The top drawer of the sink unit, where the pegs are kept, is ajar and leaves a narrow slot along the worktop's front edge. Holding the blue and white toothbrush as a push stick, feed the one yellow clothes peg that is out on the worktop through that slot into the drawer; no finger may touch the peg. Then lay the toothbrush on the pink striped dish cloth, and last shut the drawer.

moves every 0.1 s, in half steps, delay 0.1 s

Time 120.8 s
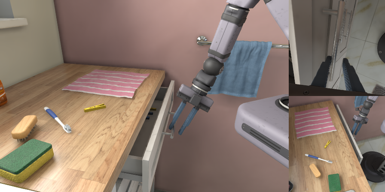C524 R532614418456589486589541478032e583480410

R500496500
R505478503
R511456507
R504438507506496501500
R493426503512492503500
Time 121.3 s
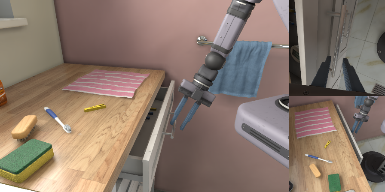C524 R533607419456589487589541478032e587477407

R481414495516486502500
R473406494520484503500
R469402493521484505500
R463404491523482505500
R451410489526480504500
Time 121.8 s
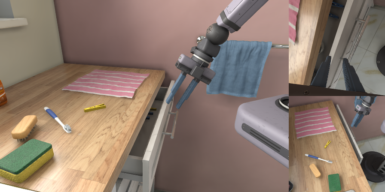C524 R526582418453588497588547498032e603468389

R440420486526480504500
R428436483526482502500
R416452481527482500500
R407470476527482500500
R403486475527482500500
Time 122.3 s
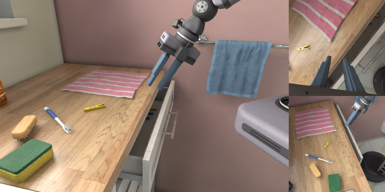C524 R504564413451586511585544529032e604467384

R401494475524484502500
R399496474524484502500
R400498473524484502500
R400498473524484502500
R399498474524484502500
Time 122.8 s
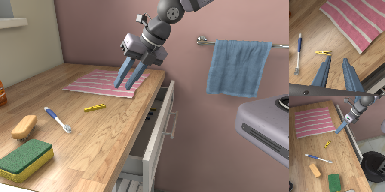C524 R479563406449583522579536549032e587472384

R399498474524484502500
R400500473522484501500
R400502473522484501500
R399506474525484500500
R402512473525484500500
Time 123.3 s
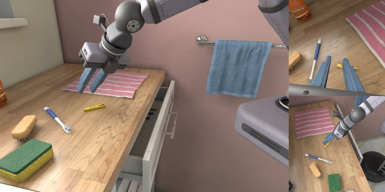C524 R451563398445577532571522567032e566484379

R411518475523486499500
R421520479521488499500
R434518483518490500500
R450514486514492501500
R469506491
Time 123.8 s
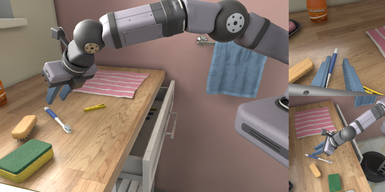C524 R430568393443572540563506578032e547509373

hold
hold
R500498502
hold
hold
R495520503
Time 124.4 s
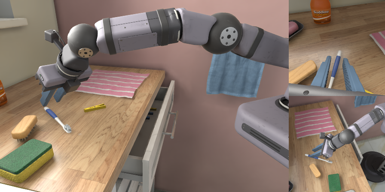C524 R428569392442571541562505578032e544515372

R490538506
R488544506500498500500
R491536504
R498530501
R498524500
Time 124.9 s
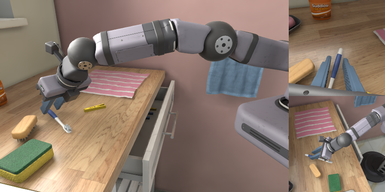C524 R426578393442571540561506579032e543521373

R500516500
hold
hold
R500508500500500498488
hold
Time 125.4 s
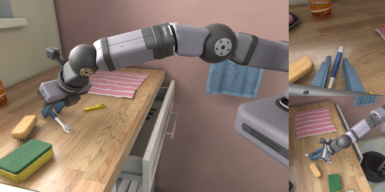C524 R425580393441570540561506579032e542521373

hold
hold
R499506498498500500480
hold
R499508498
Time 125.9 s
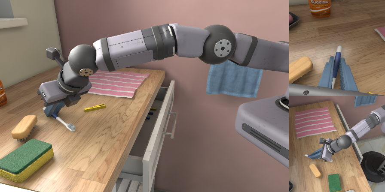C524 R426580393442570541561505579015e542522373

hold
hold
R500490498500496498500
R500476498500492498500
R502470499499484496500
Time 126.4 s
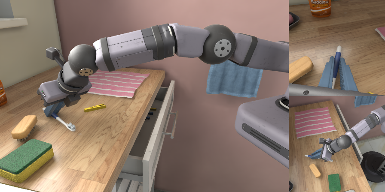C524 R425579393441571540560505580014e543519373

R503476497500472492500
R503480497501466488500
R503482497501464488500
R505484497501464488500
R509486498501464488500
